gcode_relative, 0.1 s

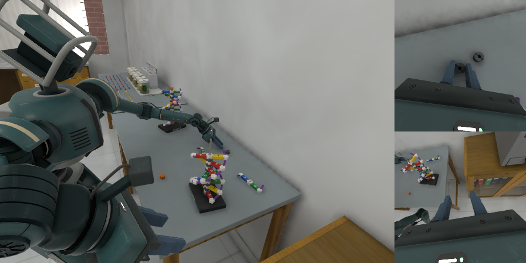R 480 -411 1132, 55 46 -70, 64 -77 0, 44. L 626 423 799, 71 -4 -70, -6 -100 0, 24. Base. Camera 529 -630 1429, -4 89 -46, 100 6 4

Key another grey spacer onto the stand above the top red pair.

T2 G91 G1 X0.1 Y-0.1 Z2.1 A0.0 B0.0 C0.0 S14.9
